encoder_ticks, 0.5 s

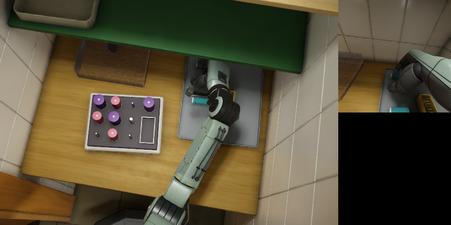R joints -5 23 87 29 -69 3, 718 195 945, -2 49 -87, 98 18 8, 22, tips 20 28 149, 20 85 150, 8 53 89, -13 48 80. Torso joints 692. Base. Camera 261 -8 2273, 21 15 -97, 57 -82 0
1993,2308,3034,2377,1267,2079,22,20,28,149,20,85,150,8,53,89,-13,48,80,692,0,0,2048

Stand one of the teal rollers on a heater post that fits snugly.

2008,2495,2725,2411,1250,1834,21,20,28,149,20,85,150,7,53,89,-13,48,80,692,0,0,2048
